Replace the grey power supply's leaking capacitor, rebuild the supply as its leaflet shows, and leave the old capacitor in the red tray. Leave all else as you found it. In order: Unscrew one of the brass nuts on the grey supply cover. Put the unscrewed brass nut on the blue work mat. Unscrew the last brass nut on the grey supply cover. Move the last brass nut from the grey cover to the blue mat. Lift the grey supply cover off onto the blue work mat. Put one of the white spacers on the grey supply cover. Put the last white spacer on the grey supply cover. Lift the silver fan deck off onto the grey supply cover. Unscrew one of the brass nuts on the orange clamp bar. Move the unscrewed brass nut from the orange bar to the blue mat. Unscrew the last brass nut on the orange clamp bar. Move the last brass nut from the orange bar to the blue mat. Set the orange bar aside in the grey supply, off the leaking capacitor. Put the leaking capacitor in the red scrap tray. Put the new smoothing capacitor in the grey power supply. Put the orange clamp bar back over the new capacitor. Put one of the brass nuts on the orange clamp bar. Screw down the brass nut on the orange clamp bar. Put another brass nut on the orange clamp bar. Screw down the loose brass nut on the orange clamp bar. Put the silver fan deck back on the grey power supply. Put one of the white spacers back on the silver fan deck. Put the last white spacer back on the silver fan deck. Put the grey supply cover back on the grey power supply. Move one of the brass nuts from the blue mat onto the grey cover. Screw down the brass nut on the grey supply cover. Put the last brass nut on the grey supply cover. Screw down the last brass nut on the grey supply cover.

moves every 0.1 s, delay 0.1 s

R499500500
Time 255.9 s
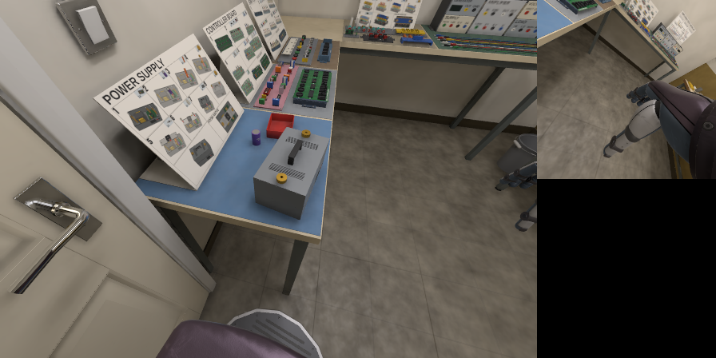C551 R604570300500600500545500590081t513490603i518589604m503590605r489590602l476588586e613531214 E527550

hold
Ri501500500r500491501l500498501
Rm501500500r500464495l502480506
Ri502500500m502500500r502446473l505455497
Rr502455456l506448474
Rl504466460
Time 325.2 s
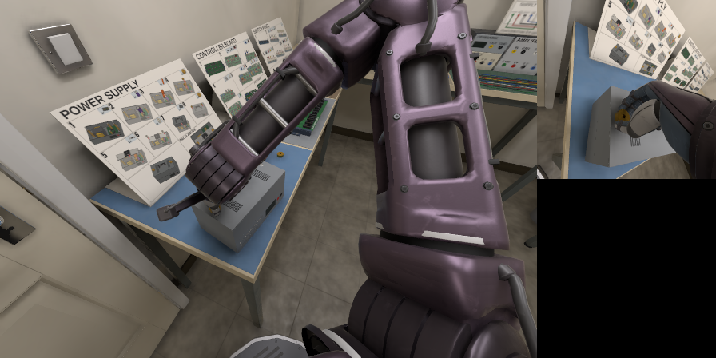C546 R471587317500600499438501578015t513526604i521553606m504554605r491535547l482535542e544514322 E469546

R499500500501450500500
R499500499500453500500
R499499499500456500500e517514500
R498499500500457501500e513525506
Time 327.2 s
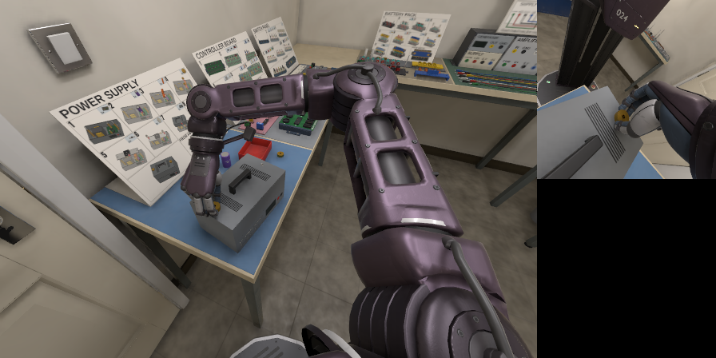C546 R471586317500600500477500403018t514523605i521554606m504554605r491536547l482535542e539534331 E469546

R500499499501557499500i500503500
R500499498500559500500i500502500m500503500e540481486
R500500498500556501500r500499504l500499503
R499500498500552501500t499500500m501501500r500499503e518465482
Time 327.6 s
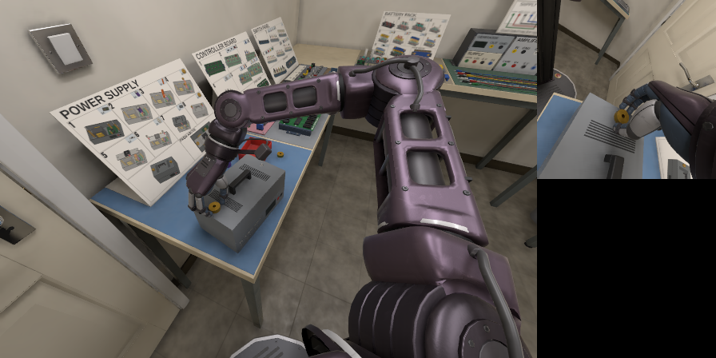C546 R471586317501600501417501444025t514520605i521558606m504558605r491536547l482535542e553528326 E469546

R498499498500547501500i499500500r500498506l501498505
R499498498499540500500r500500503l500499502e494458481
R500499498499535500500r500500503l501498503e495475488
R500500498499536500500r500500502e499499499
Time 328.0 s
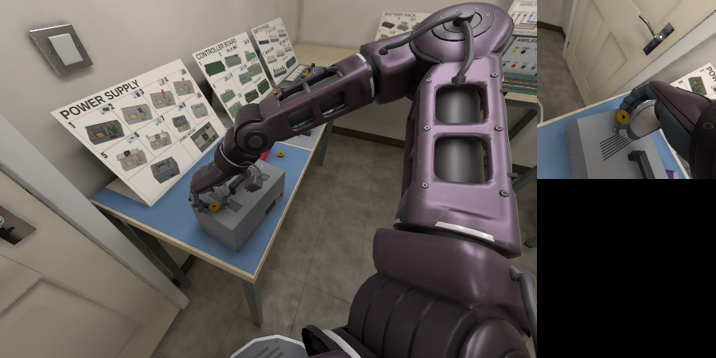C546 R471586317501600500400501501025t513520605i520558606m505558605r491534552l482533547e554513320 E469546

R499500499500542500500l501499502e498519511
R498499501501551500500e486519515
R498498502501556501500r500500501
R497499500501559501500l500501501e450483502
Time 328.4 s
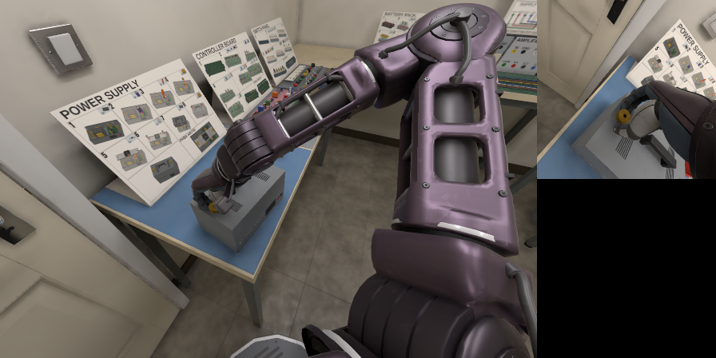C546 R471587317501600500418501557026t513520605i520558606m505559605r492534554l482532549e548518324 E469546

R498500498500560500500e435465488
R498500498500560499500e428452472
R499499499500560499500e427449456
R500499500501561499500e434462456
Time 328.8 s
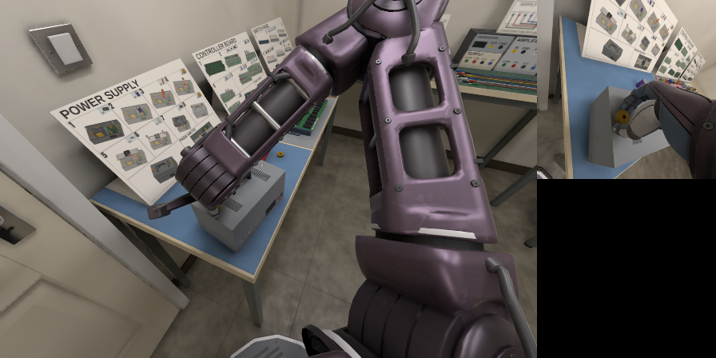C546 R471587317500600499484501599026t513520605i520558606m505559605r492534555l482533550e522502314 E469546

R500499500501560500500e448483469
R500500500501560500500e457495477
R500500500500559499500e461498477
R499499499500557499500e469502484
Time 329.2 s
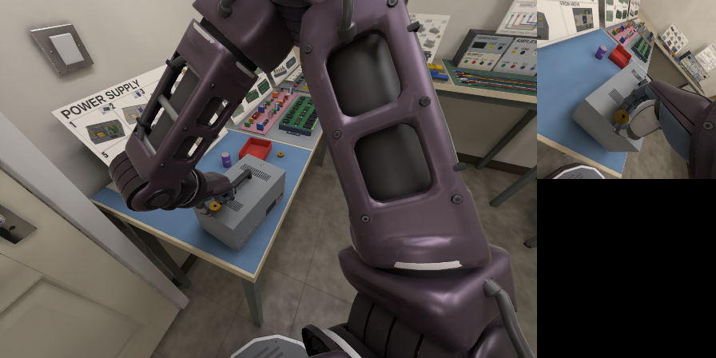C546 R471586317500600500553500585025t513520605i520558606m505559605r492534555l482533550e508498306 E469546

R498499498500539500500
R499500498500518500500
hold
hold
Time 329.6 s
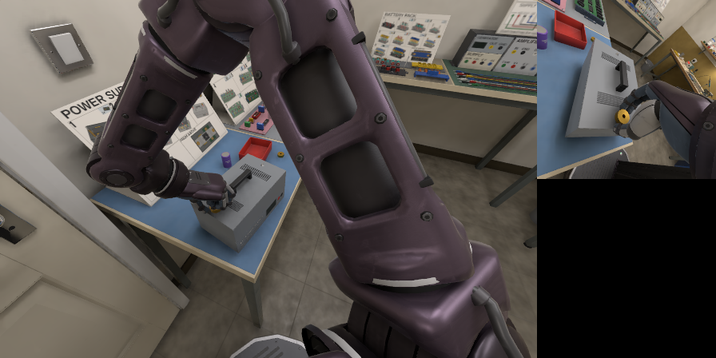C546 R471586317500600500590500544026t513520605i520558606m505559605r492534555l482533550e499499302 E469546

hold
R500499499500499500500t500506500i500494500m500495500
R500499500500498500500
Ri500494500m500495500
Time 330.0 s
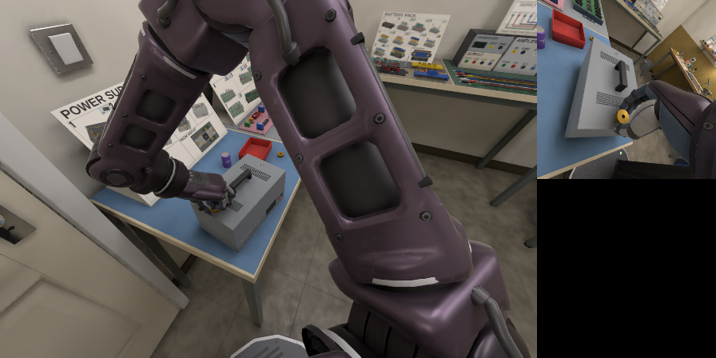C546 R471586317500600500590500545020t513523605i520555606m505556605r492534555l482533550e499498302 E469546

R500500499500498500500t500502500i500498500m500499500
Rt500507498i500496499m500498499
R499500499500497500500t501513496i499494498m500496498r500500498l500500498
R499500499500487500500t501516495i499492497m500494497l501500498
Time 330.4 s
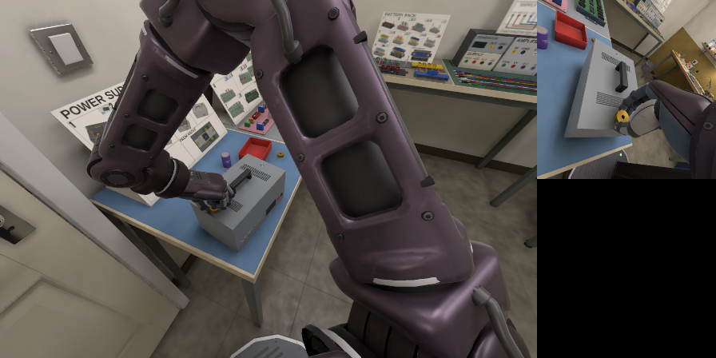C546 R471586317500600500589500546018t513524605i520554606m505555605r492534555l482533550e500498302 E469546

R500500499500474500500r500500498
R500499499500460500500t501515495i499491497m500493497r500500498l501501498
R500499499500451500500m500493498r500500498
R500500499500446500500r500500498l500500498e533496513
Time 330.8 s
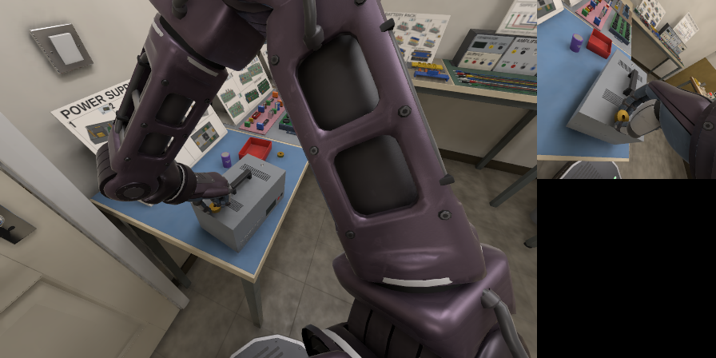C546 R471586317501600500556500583017t513525604i521553605m506554605r492534552l483534547e505495302 E469546

R500500499500444501500e544506526
R499500500500443501500r500500498l500500498
R499499499500444501500e557519531
R499499498500444500500e568538539
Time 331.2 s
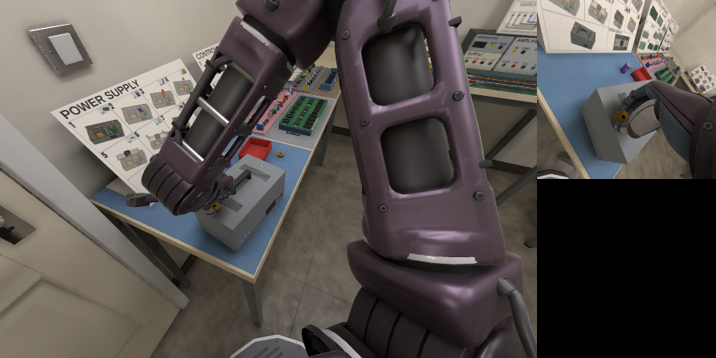C546 R471586317500600500483500599016t513525604i521553605m506554605r492534550l482533545e523498312 E469546

R499500499500444500500r500501498l500501498e575554540
R499500500500444501500e571555528
R499500499501445501500
R499500499501448500500
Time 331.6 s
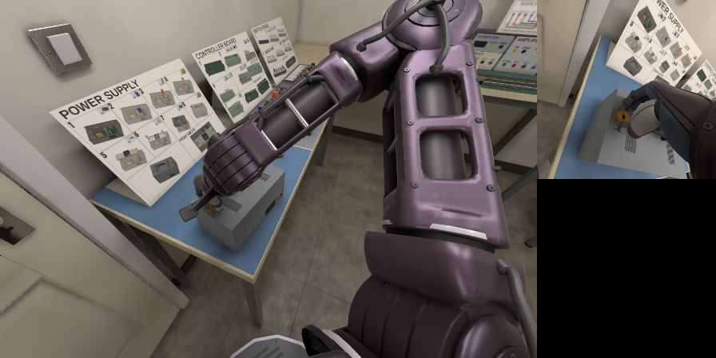C546 R470586317500600499425501567016t512525604i521553605m506554605r492535548l482534543e544514322 E469546

R500500499500453500500t502515496r500501499l500501500
R499499499500456500500e518513500
R499499500500458501500e513529507
R499500500501458501500e508540512
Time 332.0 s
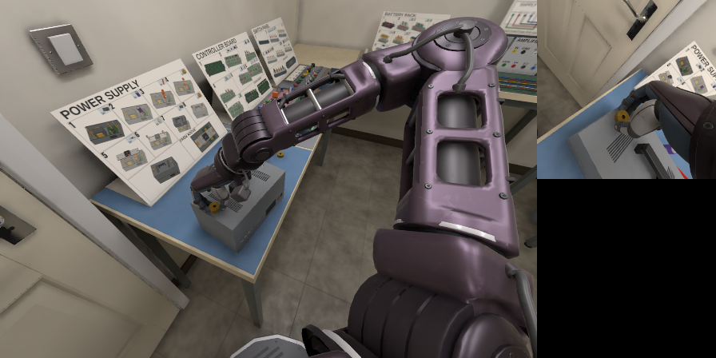C546 R471586317501600500400501502017t513524605i521553605m506554605r492536547l482535543e557523324 E469546

R500500499501454500500
R500500499500449500500
R499500499500446500500
R499500499500444500500
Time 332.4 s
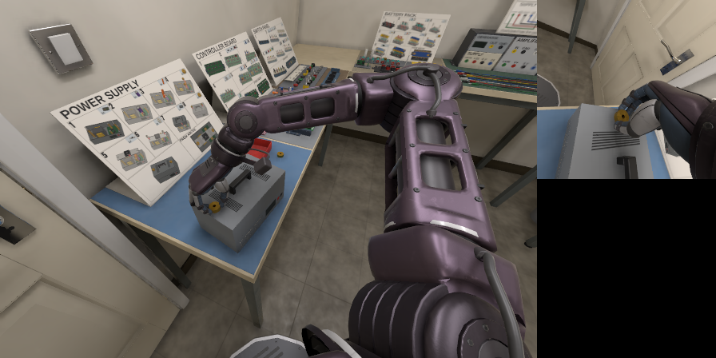C546 R471586317500600500419500441016t514525605i521553605m506554605r492536547l482535543e553536329 E469546

R499500498500443500500e458509511
R499500498500443500500e455494506
R500500498500456500500e463487502
R500500499500477500500
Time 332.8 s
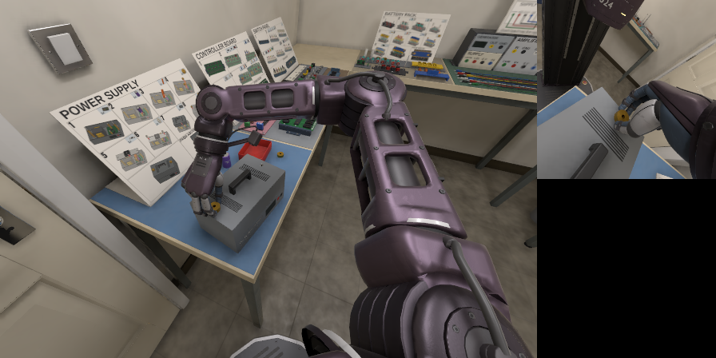C546 R471586317500600499478500402016t514524605i521553605m506554605r492536547l482535543e537536331 E469546

hold
R500500499501499500500
hold
Rt500511497i498494498m500496498
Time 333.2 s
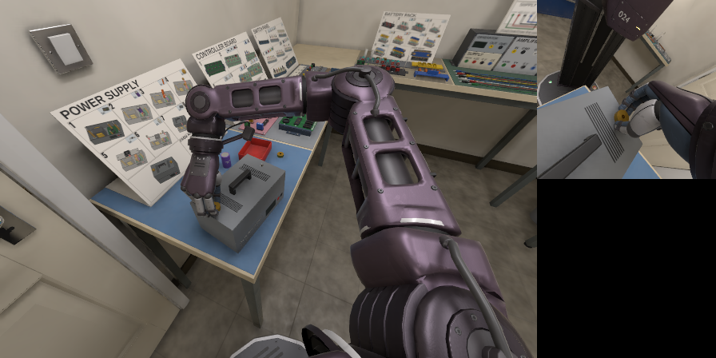C546 R471586317500600500485500401016t514524605i521553605m506554605r492536547l482535543e536535331 E469546

R500500499500503500500t500503500i499498500m500499500
R500500499500510500500t500499500i500501500m500501500
R500500499500528500500t500497500i501503500m500503500e523497497
R500500499501546500500t500496500i500504500m500504500
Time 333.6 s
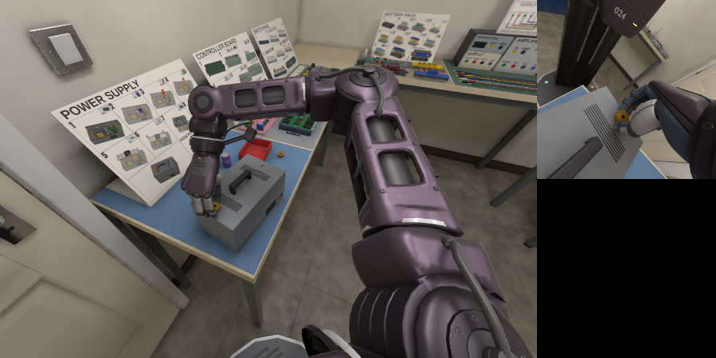C546 R471586317500600500476500403019t513523605i521555606m506555605r492536547l482535543e537535331 E469546

R500499499500557500500i500503500e543487489
R500499498500558500500m500501500
R499499498500555500500r500500501l500498502e529474484
R498499498500551501500t500500499r500498505l500499502
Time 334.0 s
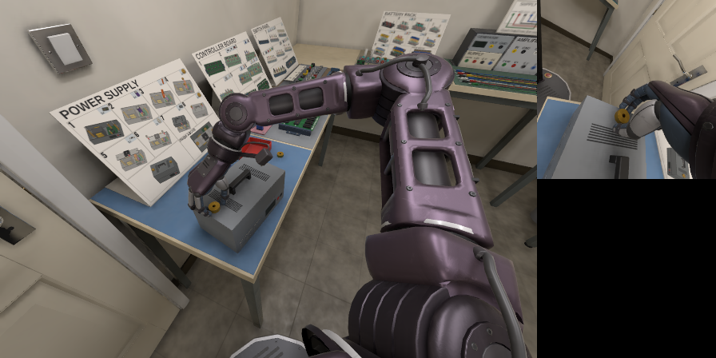C546 R471587317501600501411501454026t513520605i521558606m506558605r492536547l482535543e554528326 E469546

R498498498500546501500i499500500r500499504l500498504
R499498498499540501500t499501500
R500499498499536500500r500498503e497479491
R500500498500537499500r500498503l501500501e500504503
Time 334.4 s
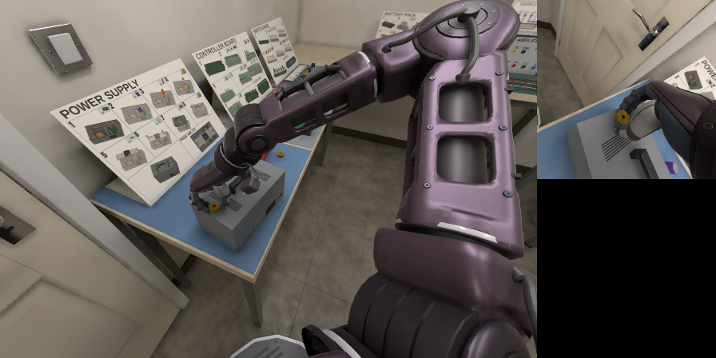C546 R471586317501600500400501509025t513520605i520558606m506558605r492534552l482533547e554515320 E469546

R499500500500545500500r500499503l501500501e496521512
R498499501501552501500r500501502l501500503
R498499501501557501500r500501501l500500501
R497499499500559500500l500500502e445477499
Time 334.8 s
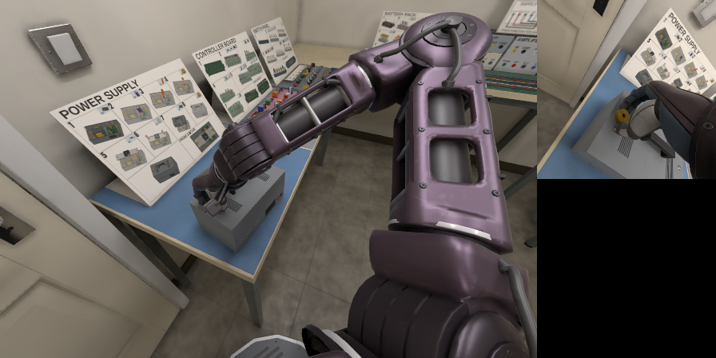C546 R471586317501600500427501568025t513521605i520558606m506558605r492534555l482533549e547518324 E469546

R497500498500560500500e433459484
R499500499501560500500e427447467
R500499500501560499500e428451456
R500498500501561499500e440470463
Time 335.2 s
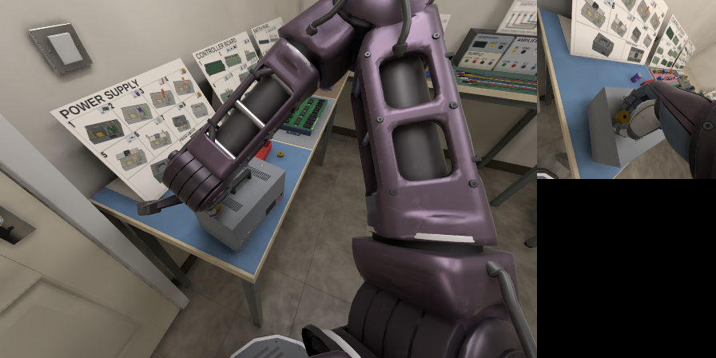C546 R471586317500600500498500600025t513521605i520558606m506558605r492534555l482533550e521501314 E469546

R500499500500561499500e449485469
R500500500500561499500e455492473
R499500499500560500500e462498479
R499499498501554500500e469501483
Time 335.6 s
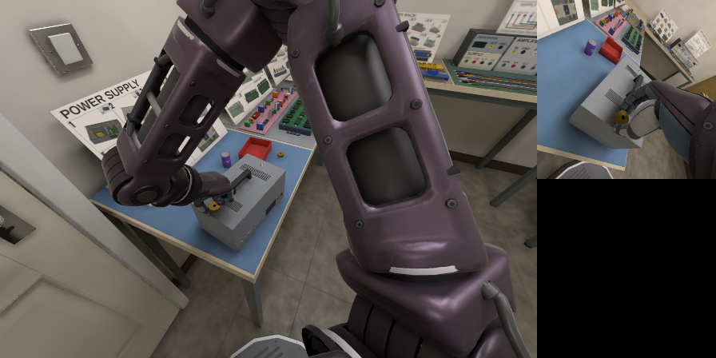C546 R471586317500600500565500576025t513520605i520558606m506558605r492534555l482533550e507497305 E469546

R499500498500534500500
R499499499500513500500e492500494
hold
hold
